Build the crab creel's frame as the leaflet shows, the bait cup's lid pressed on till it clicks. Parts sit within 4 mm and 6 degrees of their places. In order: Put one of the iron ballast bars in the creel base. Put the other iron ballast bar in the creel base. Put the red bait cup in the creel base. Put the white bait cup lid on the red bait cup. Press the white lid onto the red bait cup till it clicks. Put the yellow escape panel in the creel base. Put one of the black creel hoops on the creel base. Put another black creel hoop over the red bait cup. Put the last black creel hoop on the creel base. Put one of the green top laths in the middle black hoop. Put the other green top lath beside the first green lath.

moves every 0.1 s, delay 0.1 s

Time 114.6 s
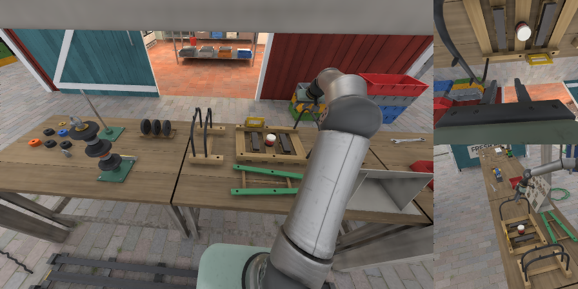C545 R607610429505586551400500509038e568549317

R447499500496500500500
R446499500496500500500
R447498500497500500500
R447498500497500501500
R447499500496500501500
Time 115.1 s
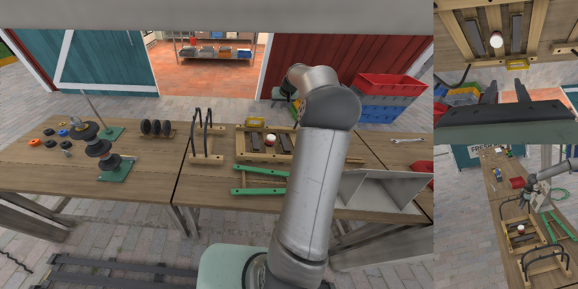C545 R577609429504589546400500509038e553543316

R448498501496500500500
R448498501496500500500
R447498500496500501500
R447499500497500501500
R447499501497500500500
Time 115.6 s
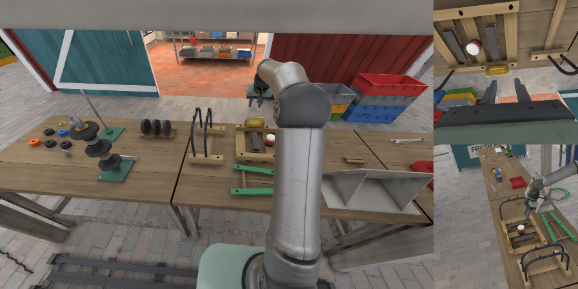C545 R548608430503592539400499510038e541542317

R447498500496499500500
R447498500496499500500
R447499500497500501500
R446499501497500501500
R447498501496500500500
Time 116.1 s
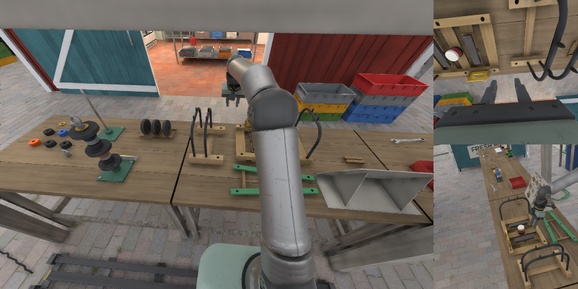C545 R518607430503594533400499509038e528546320

R448499500496500500500
R450500500497500501500
R455502500498500501500
R468512500498500500500
R481522500498500500500
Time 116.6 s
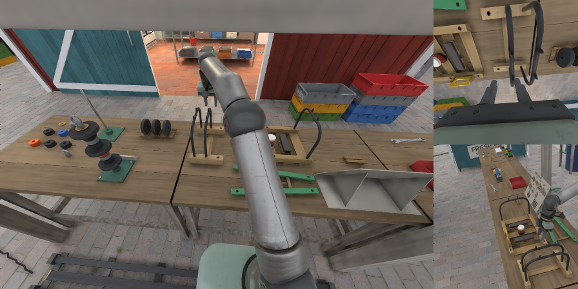C545 R491608430502596527400500509038e516555327

R493522501
R498516500
R500508500
hold
hold
